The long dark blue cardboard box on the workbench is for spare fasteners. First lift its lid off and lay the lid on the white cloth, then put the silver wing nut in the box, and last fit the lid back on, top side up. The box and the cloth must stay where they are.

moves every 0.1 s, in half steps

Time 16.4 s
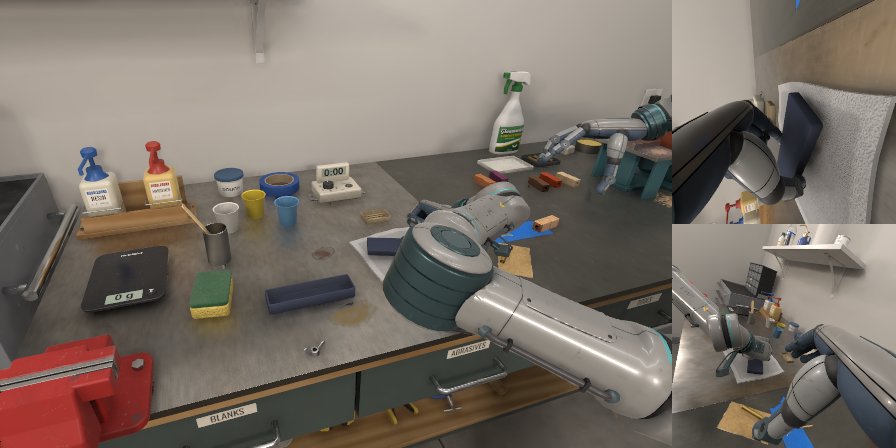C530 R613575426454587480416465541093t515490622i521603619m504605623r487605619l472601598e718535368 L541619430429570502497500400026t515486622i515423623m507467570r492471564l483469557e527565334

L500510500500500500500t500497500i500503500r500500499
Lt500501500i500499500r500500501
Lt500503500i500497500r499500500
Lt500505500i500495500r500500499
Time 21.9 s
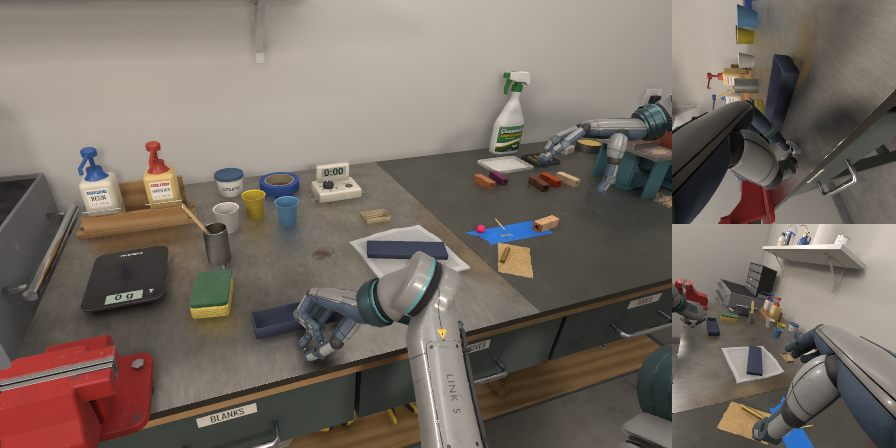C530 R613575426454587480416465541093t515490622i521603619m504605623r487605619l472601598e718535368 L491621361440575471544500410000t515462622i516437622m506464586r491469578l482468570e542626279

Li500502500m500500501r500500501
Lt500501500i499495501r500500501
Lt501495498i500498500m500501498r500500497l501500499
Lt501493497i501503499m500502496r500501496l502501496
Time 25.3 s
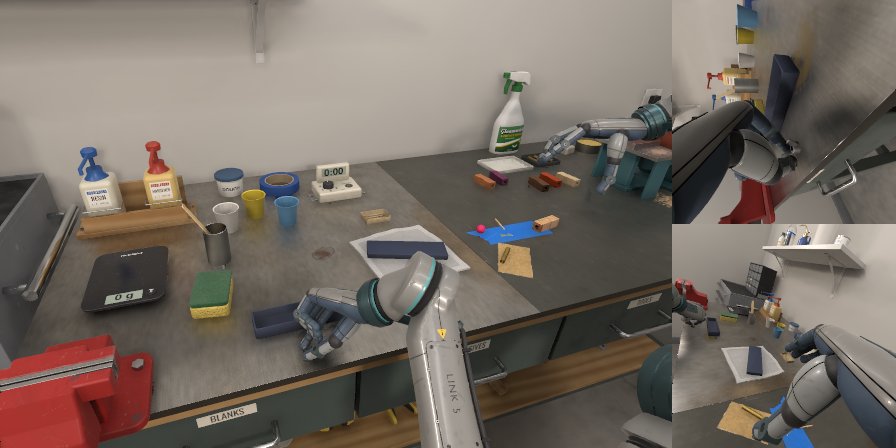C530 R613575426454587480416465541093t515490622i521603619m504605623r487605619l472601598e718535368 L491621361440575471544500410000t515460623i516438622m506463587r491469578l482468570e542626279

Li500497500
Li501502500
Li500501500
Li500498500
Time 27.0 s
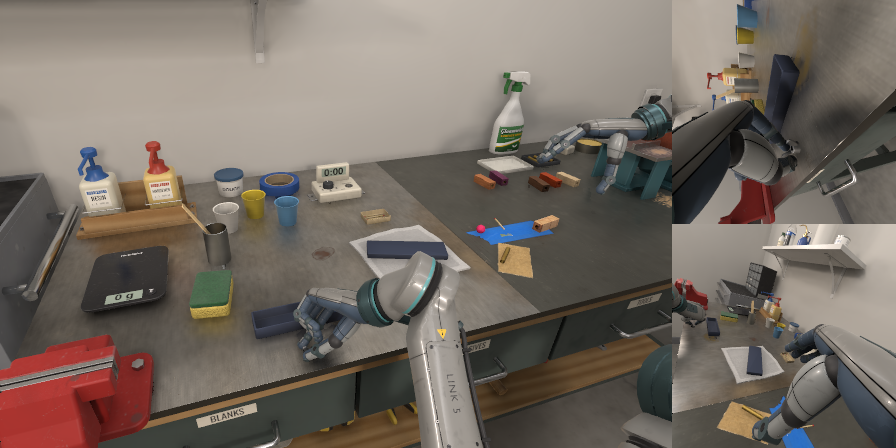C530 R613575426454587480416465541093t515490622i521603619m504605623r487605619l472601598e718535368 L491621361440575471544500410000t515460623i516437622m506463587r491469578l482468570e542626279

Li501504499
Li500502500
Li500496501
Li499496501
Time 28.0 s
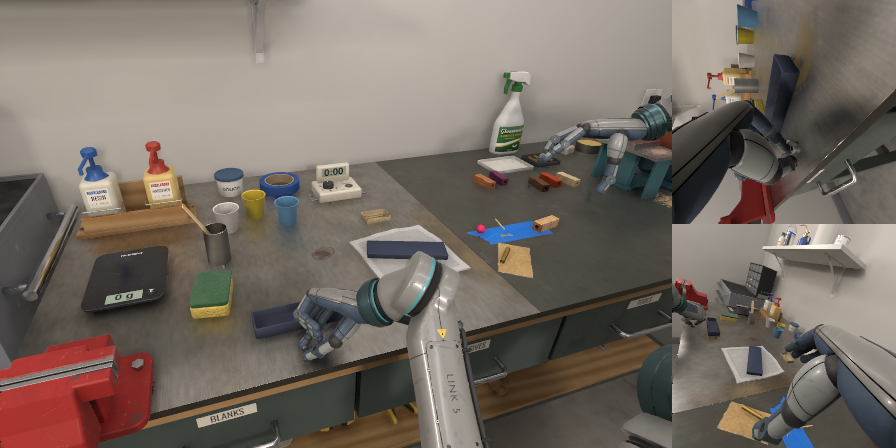C530 R613575426454587480416465541093t515490622i521603619m504605623r487605619l472601598e718535368 L491621361440575471544500410000t515460623i516437622m506463587r491469578l482468570e542626279

hold
Li501503499
Li500496501
Lt500501499
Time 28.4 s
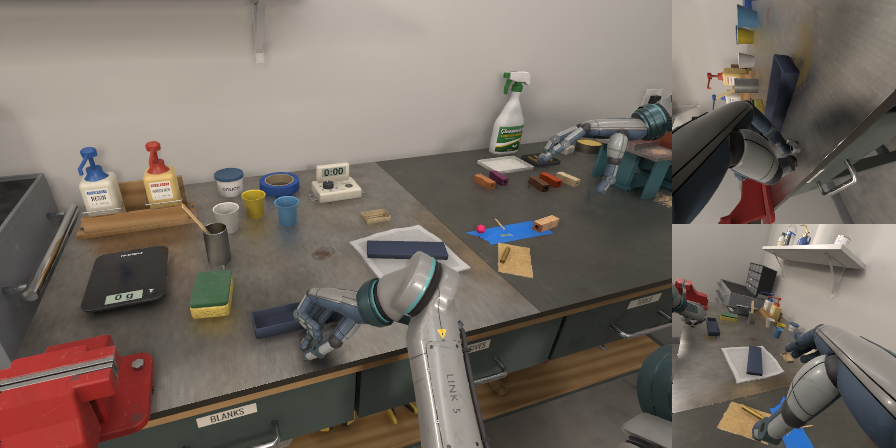C530 R613575426454587480416465541093t515490622i521603619m504605623r487605619l472601598e718535368 L491621361440575471544500410000t515460623i516440622m506463587r491469578l482468570e542626279

Lt500511499i499494501
hold
hold
hold
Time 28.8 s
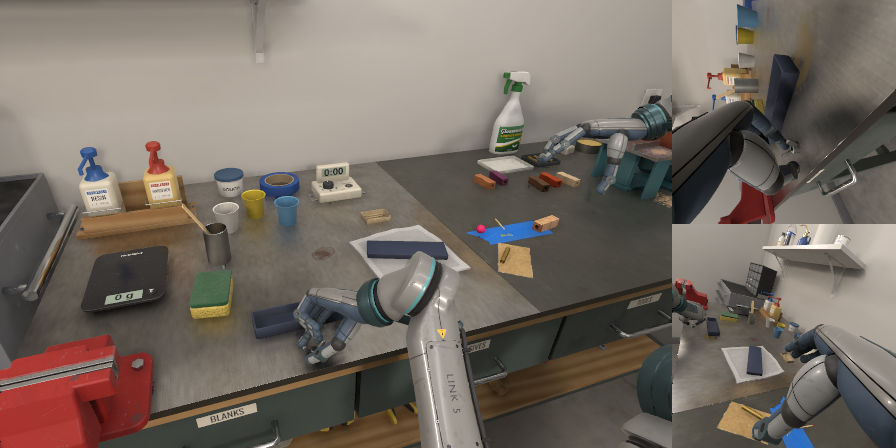C530 R613575426454587480416465541093t515490622i521603619m504605623r487605619l472601598e718535368 L491621361440575471544500410006t515470622i516434623m506463587r491469578l482468570e542626279

L499500501
L498500504
hold
L499500501
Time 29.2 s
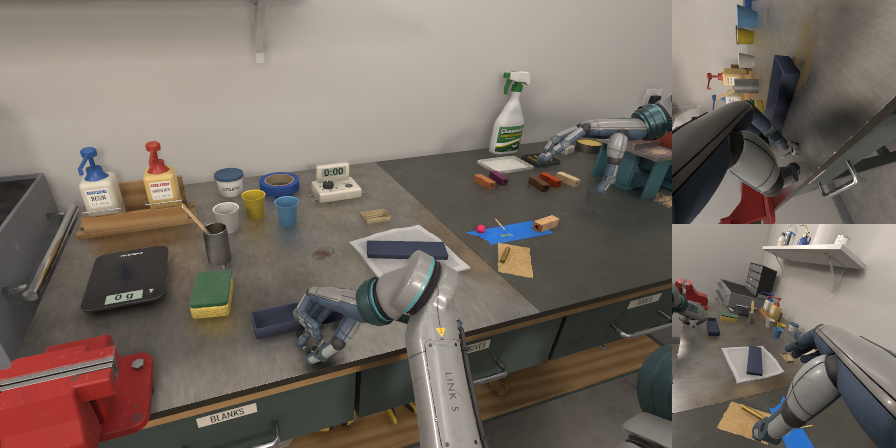C530 R613575426454587480416465541093t515490622i521603619m504605623r487605619l472601598e718535368 L491621362440575471544500410007t515471622i515434623m506463587r491469578l482468570e541625279

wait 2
Lt500499500i500498500
Lt500495500i501508499
Li501508499
hold
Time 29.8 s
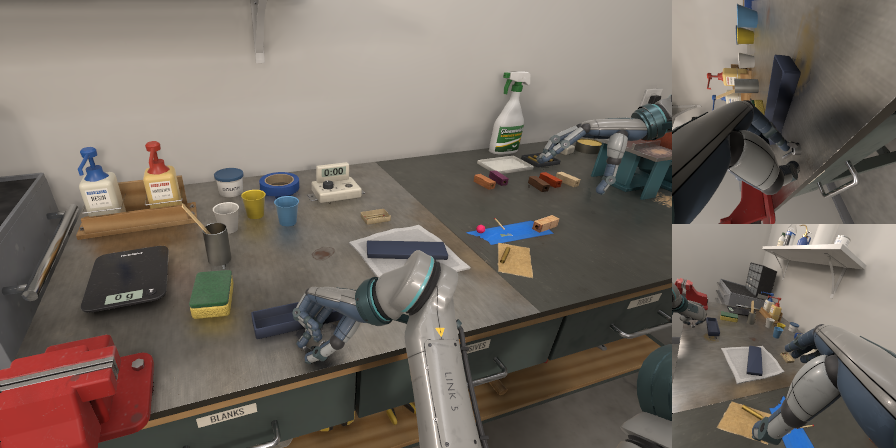C530 R613575426454587480416465541093t515490622i521603619m504605623r487605619l472601598e718535368 L491621362440575471544500410001t515468622i516439622m506463587r491469578l482468570e541625279

Lt500496500i500502500
Li500501500
Lt500497500
Lt500497499i501505499m500501499r500500499l501500500
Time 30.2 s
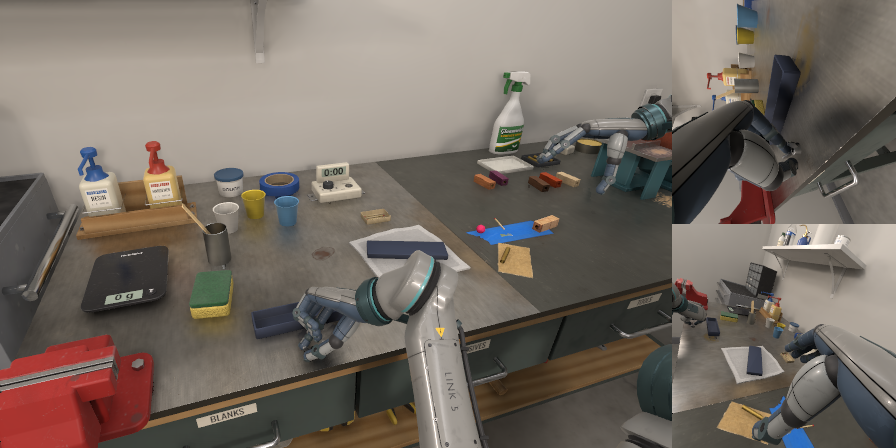C530 R613575426454587480416465541093t515490622i521603619m504605623r487605619l472601598e718535368 L491621362440575471544500410000t515464622i516442622m506463587r491469578l482468570e541625279

Lt500501500i500501500m500501500l500499501
Lt500496499i501505499m500501499r500500498l501500499
Lt499497501m500500501r499500500l500499501
Lr499500500
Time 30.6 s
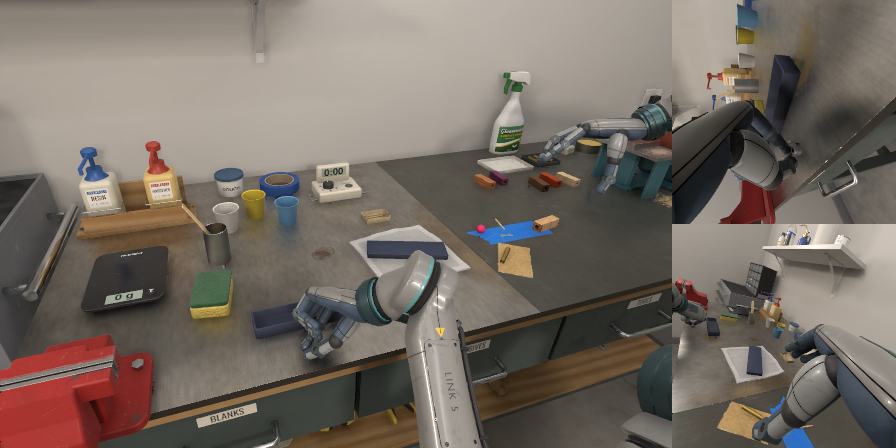C530 R613575426454587480416465541093t515490622i521603619m504605623r487605619l472601598e718535368 L491621362440575471544500410000t515462622i517446621m506464587r491469578l482468570e541625279

Lt500500499
Lt501495497i500505498m500501497r501501497l501500499
Lt502493496i501506498m500502496r501501496l502501496
Lt501492497i501506498m500502496
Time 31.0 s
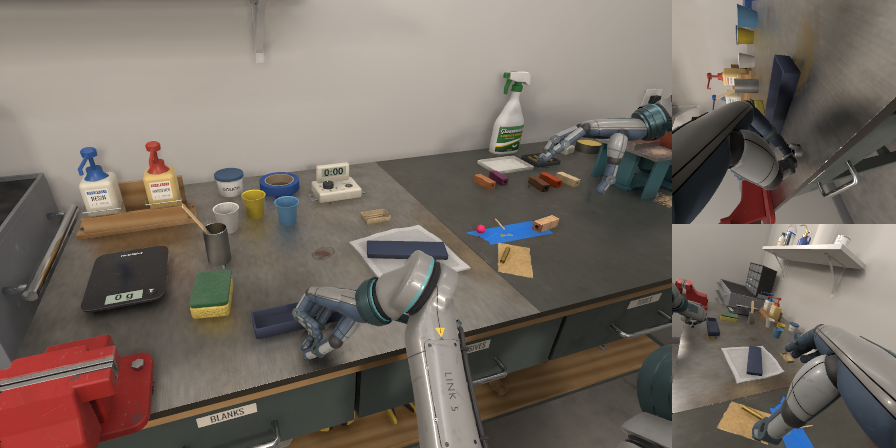C530 R613575426454587480416465541093t515490622i521603619m504605623r487605619l472601598e718535368 L491621362440575471544500410000t515462621i517447620m506465585r491469577l482468569e541625279

Lm501502496r500501496l502501496
Lm501502496r500501496l501501496
Lt501493498m500502496r500501496
Lm500502496r500501496l501500496
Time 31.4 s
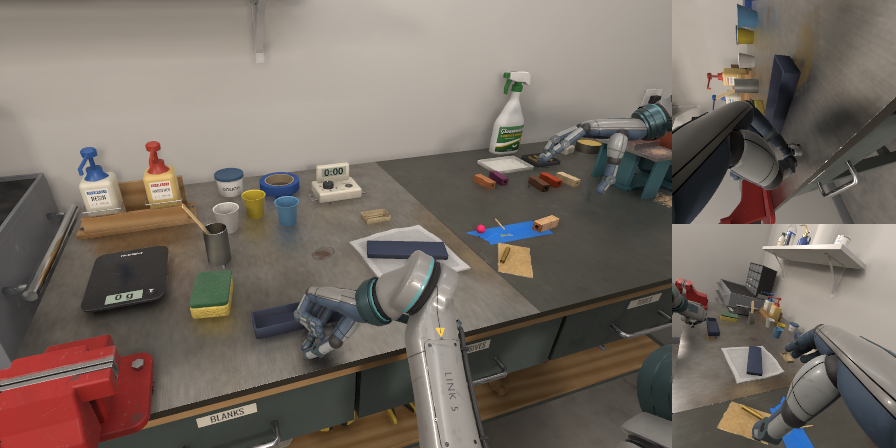C530 R613575426454587480416465541093t515490622i521603619m504605623r487605619l472601598e718535368 L491621362440575471544500410000t515461621i518448620m506467581r492470572l483470563e541625279

L500492500m500501496r500501496
L500478500m500501496r500501496l501500497
L500462506499494501500m500501496r500501496
L500448514496486504500m500501496
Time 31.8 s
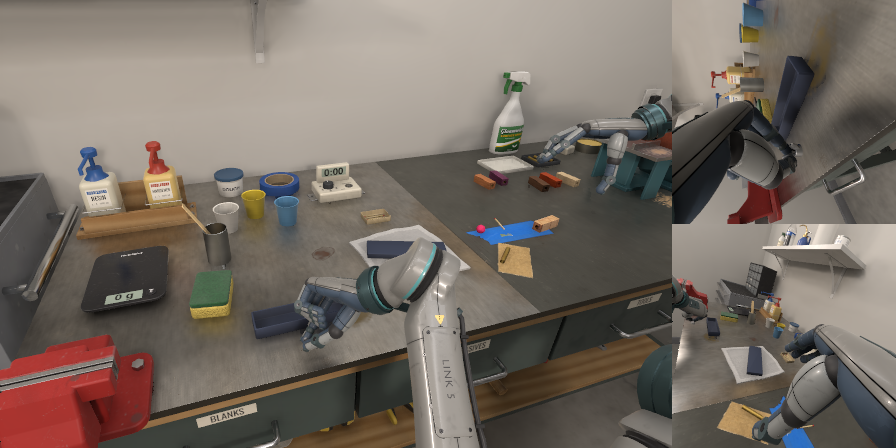C530 R613575426454587480416465541093t515490622i521603619m504605623r487605619l472601598e718535368 L491615362440574468547500412000t515461621i518447620m506468577r492472568l484470560e538623281

L499448537496480507500
L497462569494474508500
L496478592493472510500m500500497r500499498
L496490600491470511500
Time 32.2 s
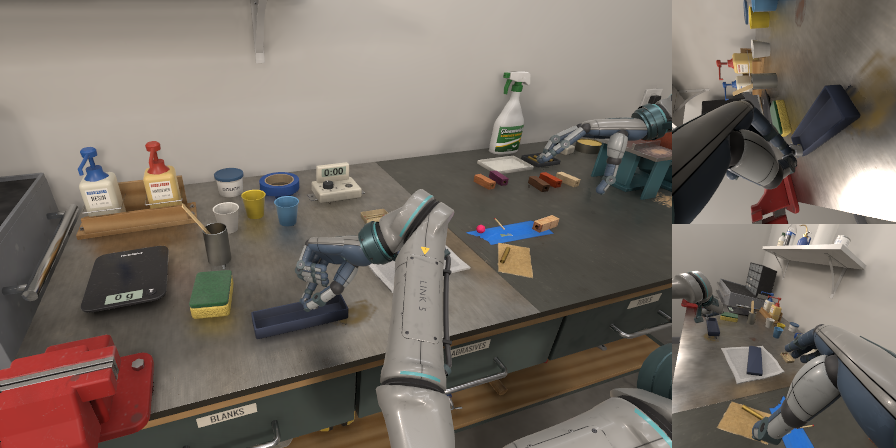C530 R613575426454587480416465541093t515490622i521603619m504605623r487605619l472601598e718535368 L490608377444568453563498422000t515461621i517447620m506468574r492471567l484470559e524605296

L496498595493472510500
L495500588496474510500
L497508566497480508500r499500497
L499516545500488506500
